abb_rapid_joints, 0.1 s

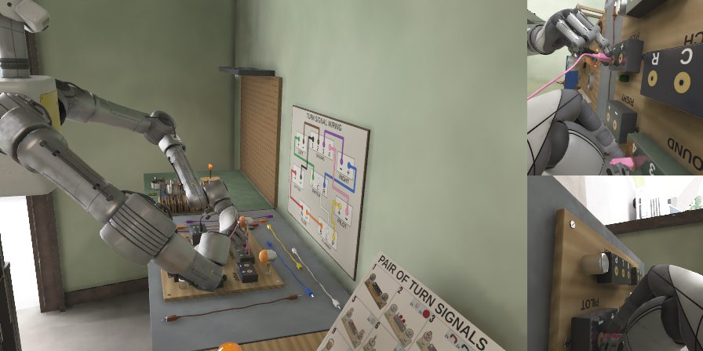R joints 48 53 -91 91 -28 24 18, 532 -91 56, 51 44 -74, -63 78 3, 0, tips 17 40 134, 17 61 135, 7 48 68, -11 46 60. L joints 64 41 -103 88 47 6 -32, 663 36 59, 61 -28 -74, 38 92 -3, 0, tips 17 -39 133, 17 -61 135, 7 -48 68, -11 -47 60. Torso joints 885. Base. Camera 337 -1220 680, 28 92 -27, 96 -28 3
T_ROB_R: MoveAbsJ [48.0,53.0,-91.1,91.2,-28.1,23.6,17.8], vmax, fine, tool0;
T_ROB_R: g_MoveTo 0.0;
T_ROB_R: Set_thumb [16.8,39.9,134.3];
T_ROB_R: Set_index [17.2,61.2,135.3];
T_ROB_R: Set_middle [7.4,48.4,67.7];
T_ROB_R: Set_ring [-10.8,46.4,60.1];
T_ROB_L: MoveAbsJ [63.8,40.9,-103.4,87.9,46.7,5.5,-32.0], vmax, fine, tool0;
T_ROB_L: g_MoveTo 0.0;
T_ROB_L: Set_thumb [16.7,-39.3,133.5];
T_ROB_L: Set_index [17.3,-60.6,135.3];
T_ROB_L: Set_middle [7.2,-48.4,68.0];
T_ROB_L: Set_ring [-10.8,-46.9,60.0];
Set_torso [885.4];
Set_base [0.0,0.0,0.0];

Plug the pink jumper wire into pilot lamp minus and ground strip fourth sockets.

T_ROB_R: MoveAbsJ [48.0,52.2,-91.2,90.0,-27.8,24.0,17.7], vmax, fine, tool0;
T_ROB_R: Set_thumb [19.8,64.0,123.6];
T_ROB_R: Set_index [21.7,37.8,124.3];
T_ROB_R: Set_middle [7.4,48.3,68.4];
T_ROB_R: Set_ring [-10.8,46.3,60.6];
T_ROB_L: MoveAbsJ [64.1,39.8,-104.9,86.3,47.3,6.6,-31.6], vmax, fine, tool0;
T_ROB_L: g_MoveTo 0.1;
T_ROB_L: Set_thumb [20.0,-70.7,119.0];
T_ROB_L: Set_index [24.0,-28.7,118.5];
T_ROB_L: Set_middle [7.1,-48.4,67.8];
T_ROB_L: Set_ring [-11.6,-46.1,60.0];
Set_torso [883.7];
Set_base [-0.1,0.1,0.0];
